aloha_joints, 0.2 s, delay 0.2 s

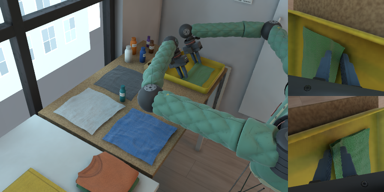R joints 89 67 -95 97 105 -112 -58, 656 -517 808, -55 0 -84, -84 -1 55, 18. L joints 82 -3 -86 73 113 -98 -11, 655 -308 808, -54 -1 -84, 84 0 -54, 19. Torso joints 503. Base. Camera 225 941 1661, 38 -69 -62, -85 -52 6
[1.434, -0.057, -1.502, 1.279, 1.973, -1.716, -0.194, 0.17, 1.554, 1.177, -1.660, 1.701, 1.840, -1.960, -1.007, 0.17, 0.503, 0.000, 0.000, 0.000]

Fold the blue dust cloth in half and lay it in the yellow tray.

[1.453, -0.066, -1.502, 1.242, 1.988, -1.731, -0.218, 0.17, 1.564, 1.156, -1.651, 1.668, 1.845, -1.980, -1.015, 0.17, 0.503, 0.000, 0.000, 0.000]
